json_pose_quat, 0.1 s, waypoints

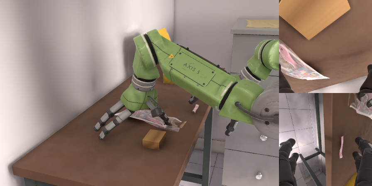R 538 -13 778, 58 20 -79, 74 26 62, 126, tips 19 -73 146, 18 72 147, -18 73 147, -18 -73 147. L 654 226 787, 33 -5 -94, 32 94 6, 126, tips 18 101 127, 18 -103 128, -18 -103 128, -18 100 130. Base. Camera 138 773 1175, 62 -70 -35, -76 -65 -3
{"right": {"position": [0.538, -0.013, 0.778], "rotation": [0.190, 0.548, 0.771, 0.265], "gripper": 0.126, "thumb": [0.019, -0.073, 0.146], "index": [0.018, 0.072, 0.147], "middle": [-0.018, 0.073, 0.147], "ring": [-0.018, -0.073, 0.147]}, "left": {"position": [0.654, 0.226, 0.787], "rotation": [0.168, 0.166, 0.972, 0.003], "gripper": 0.126, "thumb": [0.018, 0.101, 0.127], "index": [0.018, -0.103, 0.128], "middle": [-0.018, -0.103, 0.128], "ring": [-0.018, 0.100, 0.130]}, "base": [0.000, 0.000, 0.000]}

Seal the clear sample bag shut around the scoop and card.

{"right": {"position": [0.538, -0.013, 0.777], "rotation": [0.190, 0.549, 0.769, 0.267], "gripper": 0.103, "thumb": [0.019, -0.059, 0.147], "index": [0.018, 0.058, 0.147], "middle": [-0.018, 0.060, 0.146], "ring": [-0.018, -0.059, 0.147]}, "left": {"position": [0.643, 0.220, 0.788], "rotation": [0.169, 0.165, 0.972, 0.016], "thumb": [0.018, 0.102, 0.126], "index": [0.018, -0.099, 0.132], "middle": [-0.018, -0.103, 0.129], "ring": [-0.018, 0.102, 0.128]}}
